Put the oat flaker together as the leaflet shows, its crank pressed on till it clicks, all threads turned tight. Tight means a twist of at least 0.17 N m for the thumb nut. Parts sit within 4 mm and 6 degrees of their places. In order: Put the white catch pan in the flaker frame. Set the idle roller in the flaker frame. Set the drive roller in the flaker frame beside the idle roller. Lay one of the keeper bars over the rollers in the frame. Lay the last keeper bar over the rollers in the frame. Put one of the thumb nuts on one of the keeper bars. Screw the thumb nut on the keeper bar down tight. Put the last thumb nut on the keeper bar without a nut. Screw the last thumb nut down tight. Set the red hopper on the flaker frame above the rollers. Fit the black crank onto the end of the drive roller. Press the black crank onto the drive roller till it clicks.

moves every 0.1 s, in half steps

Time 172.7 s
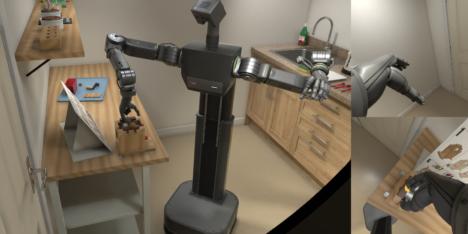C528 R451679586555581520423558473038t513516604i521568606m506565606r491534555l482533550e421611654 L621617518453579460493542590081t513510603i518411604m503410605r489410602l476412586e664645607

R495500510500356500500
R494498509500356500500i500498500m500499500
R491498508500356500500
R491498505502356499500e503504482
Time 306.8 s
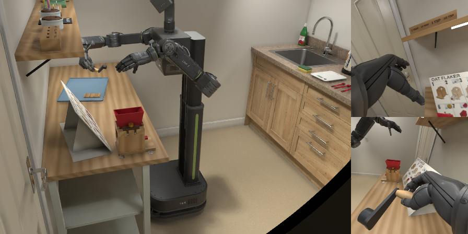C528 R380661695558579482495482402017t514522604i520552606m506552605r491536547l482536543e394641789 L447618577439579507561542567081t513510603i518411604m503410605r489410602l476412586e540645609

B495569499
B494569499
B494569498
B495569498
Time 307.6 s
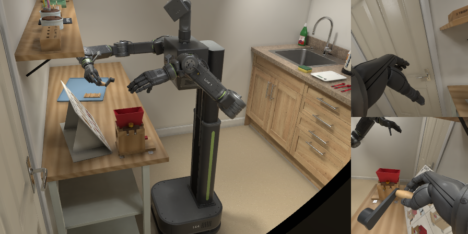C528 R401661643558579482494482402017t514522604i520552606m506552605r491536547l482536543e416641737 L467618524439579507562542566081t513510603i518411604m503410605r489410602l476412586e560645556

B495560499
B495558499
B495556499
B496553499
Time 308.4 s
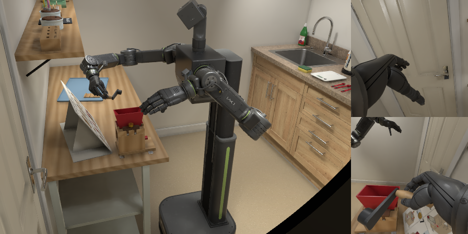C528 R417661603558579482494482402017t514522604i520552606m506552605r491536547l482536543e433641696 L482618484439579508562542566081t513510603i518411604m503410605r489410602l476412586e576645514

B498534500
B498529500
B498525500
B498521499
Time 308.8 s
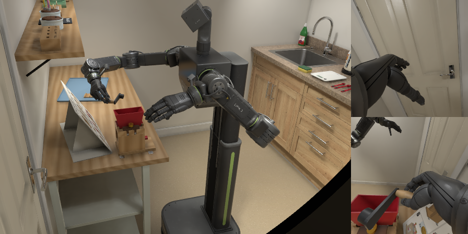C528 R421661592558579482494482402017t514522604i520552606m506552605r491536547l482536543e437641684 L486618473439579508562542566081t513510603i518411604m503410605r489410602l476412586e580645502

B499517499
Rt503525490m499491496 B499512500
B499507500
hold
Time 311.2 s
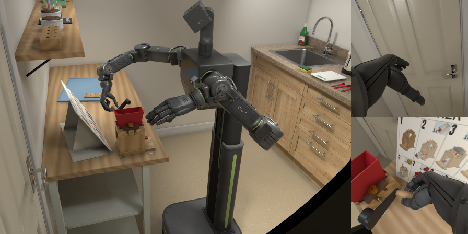C528 R421689625568570477431549447017t514523604i520553606m505553605r491536547l482536543e452637708 L488618469439579508562542566081t513510603i518411604m503410605r489410602l476412586e582645497

R533640546526566447500
R536634536518558453500e513542506
R535618526512548462500e511538503
R529588513508532474500e505528497
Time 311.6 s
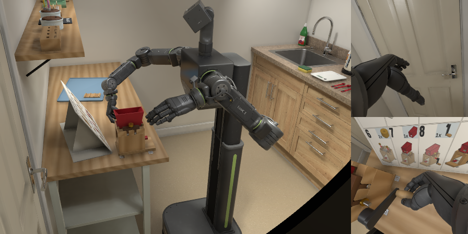C528 R426709630574554460434571475017t514523604i520553606m505553605r491536547l482536543e454643709 L488617469439579508562542566081t513510603i518411604m503410605r489410602l476412586e582645497

R520560502502518485500e500520493
R511532495501508494500
hold
hold
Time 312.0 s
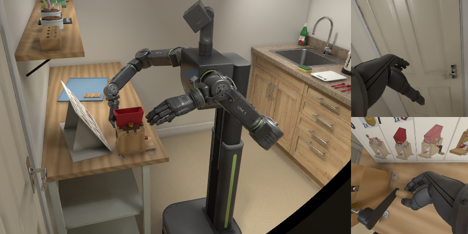C528 R428715629574551457436574479017t514523604i520553606m505553605r491536547l482536543e454646708 L488618469439579508562542566081t513510603i518411604m503410605r489410602l476412586e582645497

R503498501500500500500
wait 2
R502500499497500499500
R501500494494500499500
R502500492493500497500
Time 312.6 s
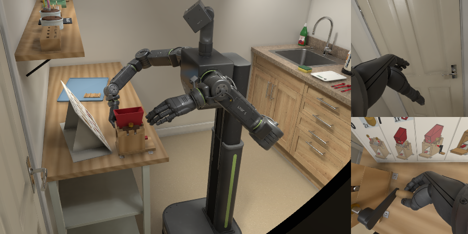C528 R428715629574551456437574478017t514523604i520553606m505553605r491536547l482536543e454646708 L488618469439579508562542566081t513510603i518411604m503410605r489410602l476412586e582645497

R504500491493500497500
R503500493494500499500
hold
hold
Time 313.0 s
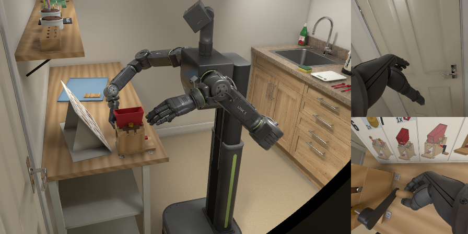C528 R428715627575549455437574476017t514523604i520553606m505553605r491536547l482536543e454647707 L488618469439579508562542566081t513510603i518411604m503410605r489410602l476412586e582645497

hold
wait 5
R502500496
R505500492
R507500489t502524491
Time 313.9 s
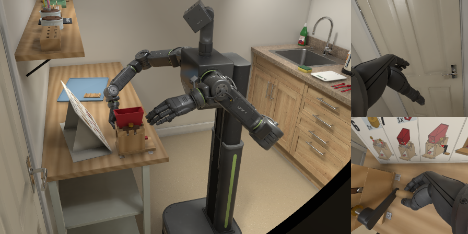C528 R428716627575548455437574476017t514523604i520553606m505553605r491536547l482536543e454647707 L488618469439579508562542566081t513510603i518411604m503410605r489410602l476412586e582645497

R507500489
hold
hold
hold
hold
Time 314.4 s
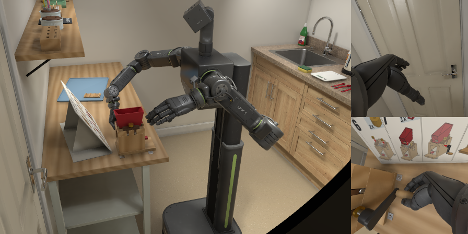C528 R429716625575548454437574476017t513523604i520553606m505553605r491536547l482536543e453647707 L488618469439579508562542566081t513510603i518411604m503410605r489410602l476412586e582645497

R502498496501498502500
R505498492503498501500
R505498490503498498500
R508500490504500495500
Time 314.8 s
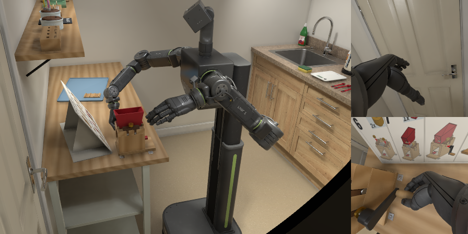C528 R429716624575549456438575476017t513523604i520553606m505553605r491536547l482536543e453647706 L488618469439579508562542566081t513510603i518411604m503410605r489410602l476412586e582645497

R509502495505500490500
R511506498507500484500t502519494i498489496m500493497
R515508502510500475500t501506499i499496499m500497499
R518510503511500468500t500499500i500501500m500501500
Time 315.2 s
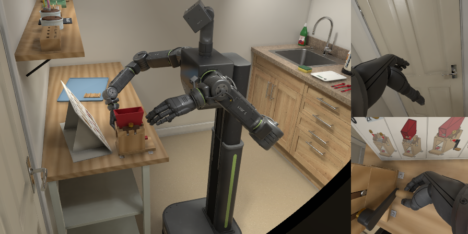C528 R431717623580543458445581480019t513522605i520553606m506553605r491536547l482536543e451648703 L488618469439579508562542566081t513510603i518411604m503410605r489410602l476412586e582645497

R518510506511500468500
R518508506509500473500
R521506508506500482500
R527506509503500489500
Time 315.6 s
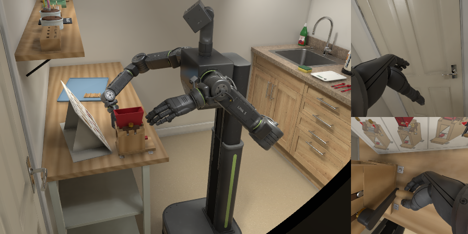C528 R434718624585533459457589484021t513521604i521555606m506555605r491536547l482536543e450650700 L488618469439579508562542566081t513510603i518411604m503410605r489410602l476412586e582645497

R528504511501500494500t500503500i499497499m500499500r500498509l501497507
R527502509t500512498i498492498m499495498r500498507l501497506
R519500507t501520494i498488496m499491496r500499503l500499503
Rt502523492i498486495m499489495r500500498l500501498
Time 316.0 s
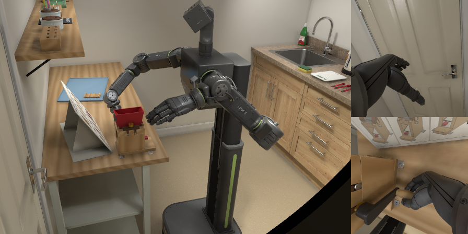C528 R438718625586532459459590484018t513523604i520554606m505554605r491534553l482533547e451650702 L488618469439579508562542566081t513510603i518411604m503410605r489410602l476412586e582645497

Rt501518494i498488496m500491496
Rt500515495i498490497m500493497r500500498
Rt500512496i499491497m500494498r500500498l500501498
Rt500511497i499492498m500495498r500500498
Rt500509498i499493498m500496499r500501498
R505500504r500501498l500501498
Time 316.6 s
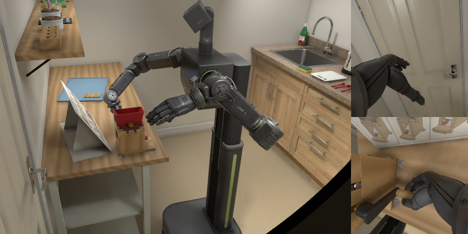C528 R438718625586532460459590484019t513523604i520554606m505554605r492535549l482535544e451650702 L488618469439579508562542566081t513510603i518411604m503410605r489410602l476412586e582645497

Rt500505499i500496499m500498499r500500499l500500499
Rt500501500i501500500m500500499r500499501l500500501
Rt500499500i500501500m500501500
Rt500499500i500501500m500501500
Rt500498500i499502500m500502500
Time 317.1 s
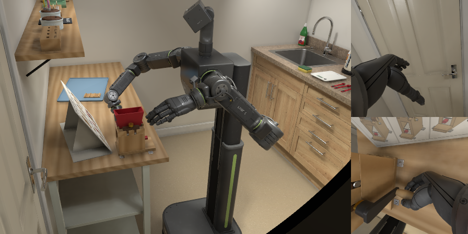C528 R438718626586532460459590484022t513521604i520556606m505555605r492534549l481535544e452650703 L488618469439579508562542566081t513510603i518411604m503410605r489410602l476412586e582645497

Rt500497500i500503500m500503500
Rt500495500i500506500m500506500r500500502l501499502
Ri500505499r500499502l501499503
Rt499498500r500499503l500500502
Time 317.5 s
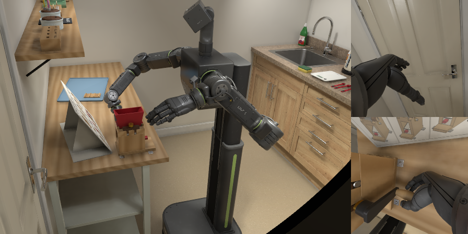C528 R438718626586532460459590484031t513517604i520561606m505560605r492534551l482534546e452650703 L488618469439579508562542566081t513510603i518411604m503410605r489410602l476412586e582645497

Rl500500501
Rr500500502l500500501
Rr500500502
Rl500500501
Rl500500501
Rr500501501
Rr500501501l501499502
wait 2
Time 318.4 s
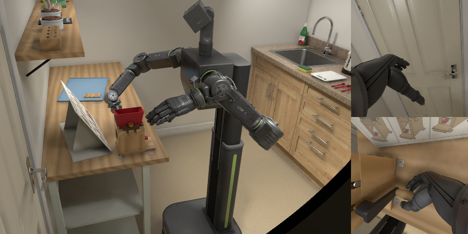C528 R438718626586532460459590484033t512517604i520563605m505562605r492534555l482533550e452650703 L488618469439579508562542566081t513510603i518411604m503410605r489410602l476412586e582645497

R493492507
R481484512t500497500i500503500m500504500
R468474517497502502500t500491500i500508500m500509500
R461466521491508505500t500489500i500510500m500511500
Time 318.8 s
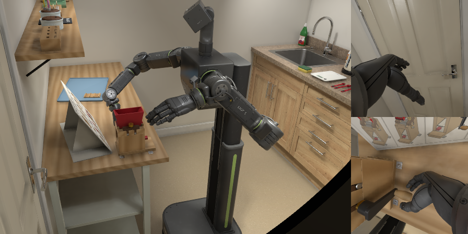C528 R435716627585532459458589484043t512512604i520568605m505568605r492534555l482533550e452650703 L488618469439579508562542566081t513510603i518411604m503410605r489410602l476412586e582645497

R468466520478520514500
R478470518461532521500
R490474514448544530500
R497476511441552534500
